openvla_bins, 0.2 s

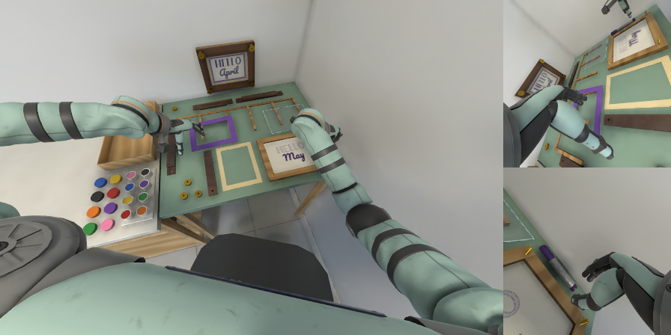R 279 -95 627, 23 44 87, 89 -45 -1, 36, tips 13 16 104, 18 63 105, 3 64 105. L -198 -82 554, 2 50 86, -57 72 -40, 81, tips 13 10 103, 18 -89 104, 3 -90 105. Base. Head 10 53. Camera 571, -2 -51 -86

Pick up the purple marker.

133 120 138 132 141 143 114 128 128 128 128 128 128 128 128 128 122 133 132 128 130 130 255 128 128 128 128 128 128 128 128 128 128 128 128 128 128
